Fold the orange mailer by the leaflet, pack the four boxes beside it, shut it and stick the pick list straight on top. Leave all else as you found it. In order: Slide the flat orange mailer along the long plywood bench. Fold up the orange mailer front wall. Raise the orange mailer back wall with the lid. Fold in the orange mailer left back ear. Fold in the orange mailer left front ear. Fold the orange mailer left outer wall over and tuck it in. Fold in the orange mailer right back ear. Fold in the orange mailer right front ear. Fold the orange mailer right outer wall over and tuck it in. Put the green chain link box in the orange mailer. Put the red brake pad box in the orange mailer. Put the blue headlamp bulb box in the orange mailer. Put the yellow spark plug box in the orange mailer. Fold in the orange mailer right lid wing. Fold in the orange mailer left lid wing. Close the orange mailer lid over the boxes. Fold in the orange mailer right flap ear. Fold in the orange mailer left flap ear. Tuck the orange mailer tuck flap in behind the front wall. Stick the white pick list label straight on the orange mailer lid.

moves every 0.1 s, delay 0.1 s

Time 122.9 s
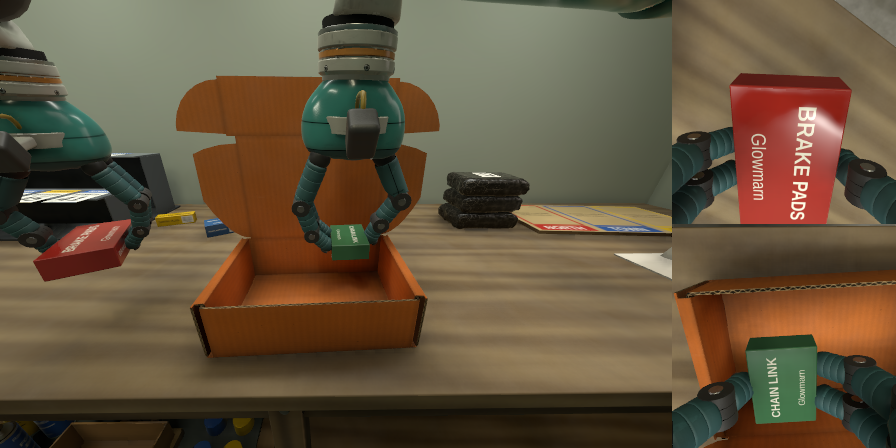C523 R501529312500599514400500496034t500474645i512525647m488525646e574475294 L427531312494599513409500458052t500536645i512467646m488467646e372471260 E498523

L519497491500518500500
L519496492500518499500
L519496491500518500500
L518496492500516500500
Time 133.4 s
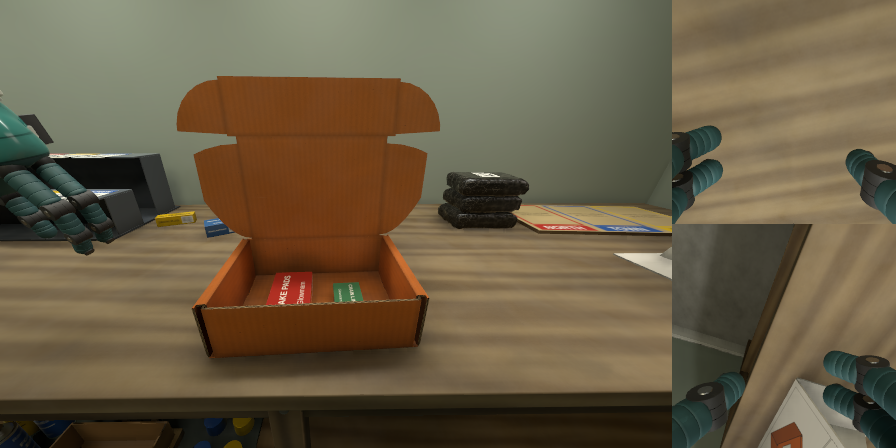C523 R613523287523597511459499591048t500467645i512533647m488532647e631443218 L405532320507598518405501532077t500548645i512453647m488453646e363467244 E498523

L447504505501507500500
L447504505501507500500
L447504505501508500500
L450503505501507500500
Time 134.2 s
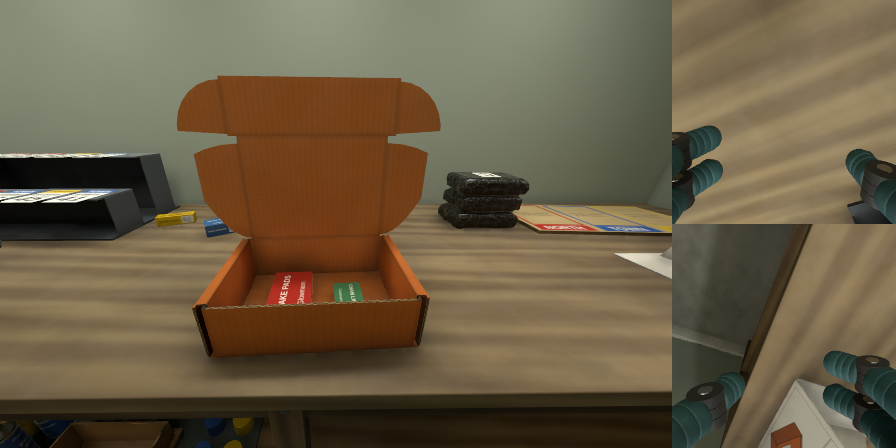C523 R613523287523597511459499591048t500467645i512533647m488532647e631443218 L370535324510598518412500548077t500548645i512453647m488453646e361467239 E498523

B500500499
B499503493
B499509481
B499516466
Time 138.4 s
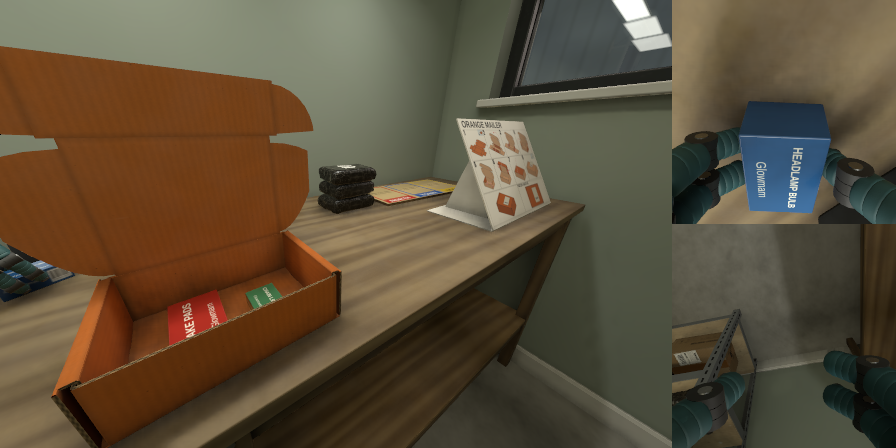C523 R613523287523597511459500591048t500467645i512533647m488532647e631443218 L372554329518593533412500547039t500528645i512471646m488472646e360477238 E498523

L501473488t500475491
L503468479500499500500i500521494
L506469472498498500500
L512471467495495501500
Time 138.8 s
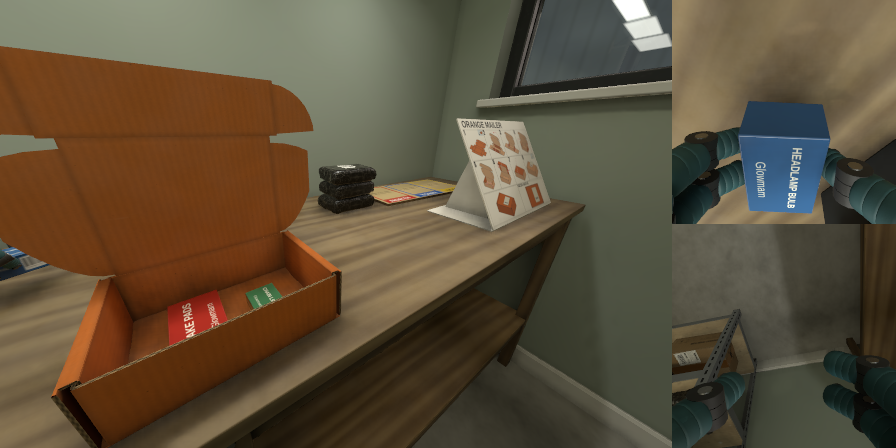C523 R613523287523597511459499591048t500467645i512533647m488532647e631443218 L373543322517593533411500546039t500528645i512471646m488472646e358470233 E498523

L519474463492491502500
L524476462491489502500
L526477461490488503500
L527478461489487503500
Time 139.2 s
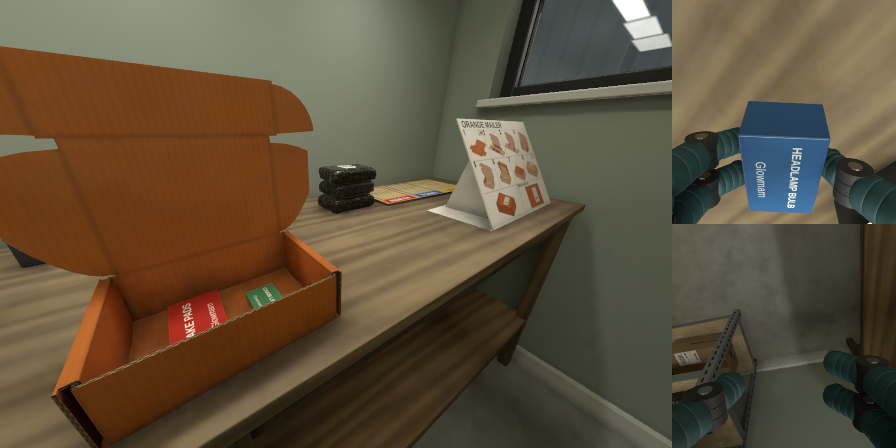C523 R613523287523597511459499591048t500467645i512533647m488532647e631443218 L383531303509597522405501531039t500528645i512471646m488472646e358454221 E498523

L527479462488487502500
L529479463488487502500
L531479466489486503500
L535479471490485503500
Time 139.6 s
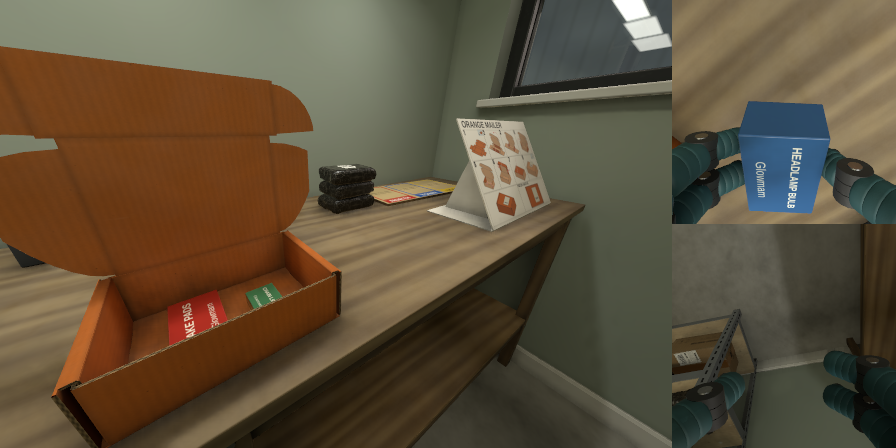C523 R613523287523597511459500591048t500467645i512533647m488532647e631443218 L395522286501600507401500511039t500528645i512471646m488472646e359449218 E498523

L539481477490485502500
L543483485491484502500e500520535
L548486492493484503500e504525549
L551490500496484503500e511526559
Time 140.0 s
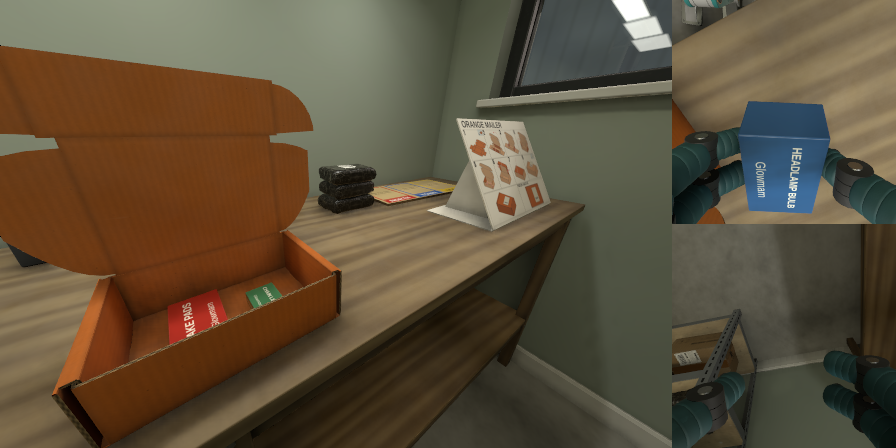C523 R613523287523597511459500591048t500467645i512533647m488532647e631443218 L413515278496600494401496488039t500528645i512471646m488472646e360456232 E498523

L552495507500483503500e519524562
L550505513505484504500e524523560
L547509518510486504500e529518554
L543515520512488503500
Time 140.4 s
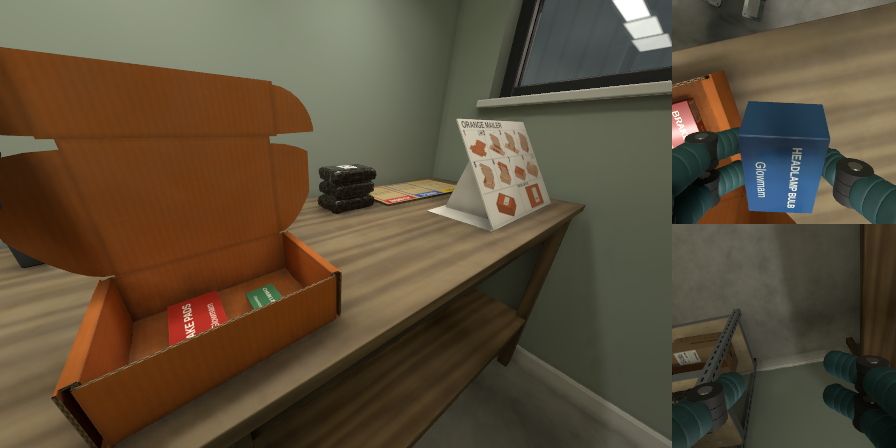C523 R613523287523597511459500591048t500467645i512533647m488532647e631443218 L435516283491600499407491465039t500528645i512471646m488472646e370466257 E498523

L538517521514489503500
L536518522515490504500e535506538
L536518522516491504500e539496536
L536518522516491504500e542495534
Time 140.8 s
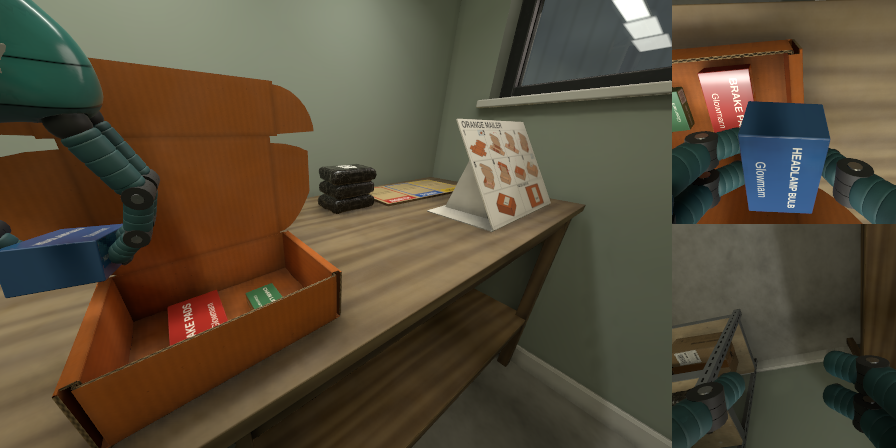C523 R613523287523597511459500591048t500467645i512533647m488532647e631443218 L449522292485597516413494451039t500528645i512471646m488472646e382470271 E498523

L534517521514491503500e543494530
L521510513509495502500e528494517
Le509496505
L499500500
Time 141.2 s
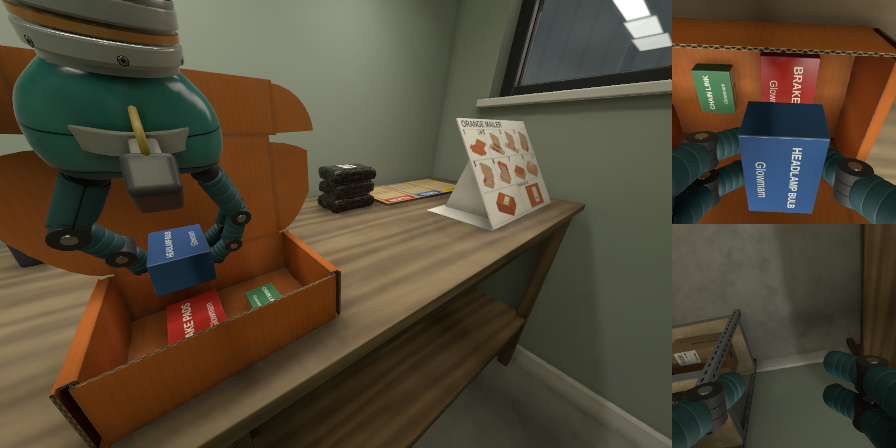C523 R613523287523597511459499591048t500467645i512533647m488532647e630443217 L460528299478593530418499442039t500528645i512471646m488472646e398467283 E498523

L499501499500500499500
L500500500
L499502501
L494515503
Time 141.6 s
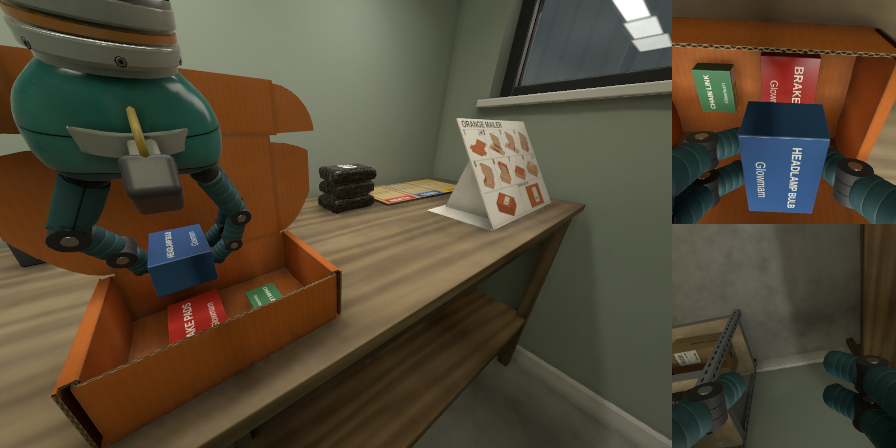C523 R613523287523597511459499591048t500467645i512533647m488532647e631443218 L460528299479593531418500442039t500528645i512471646m488472646e398467283 E498523

L490530504
L492537503
L496535501
L500527499
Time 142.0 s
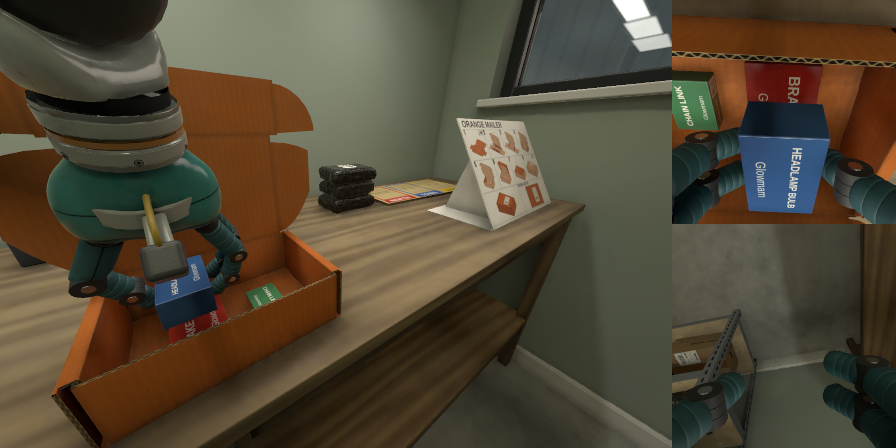C523 R613523287523597511459500591048t500467645i512533647m488532647e631443218 L457541300479593530419500442039t500528645i512471646m488472646e396473281 E498523

L501519499
L500510500
hold
hold
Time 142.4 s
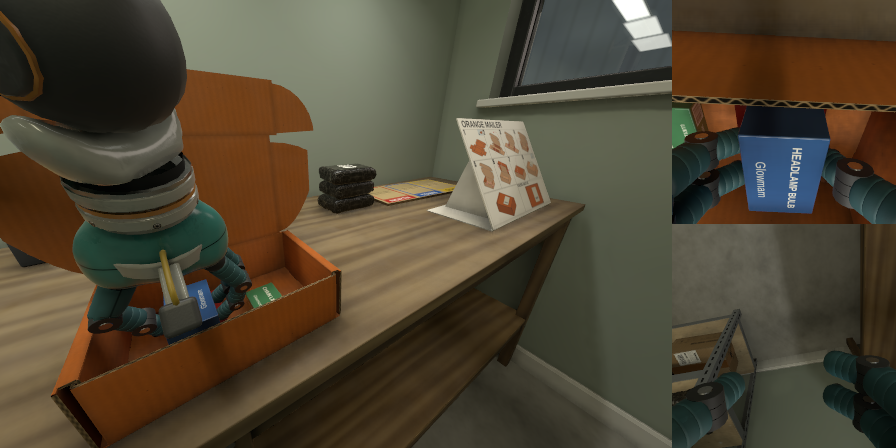C523 R613523287523597511459499591048t500467645i512533647m488532647e631443218 L457548300479593530419500442039t500528645i512471646m488472646e396479281 E498523

hold
Lt500481494i500516496m500516496
Lt500494499i500505499m500505499
Lt500501500i500499500m500499500
Lt500502500i500498500m500498500
Lt500502500i500497500m500497500
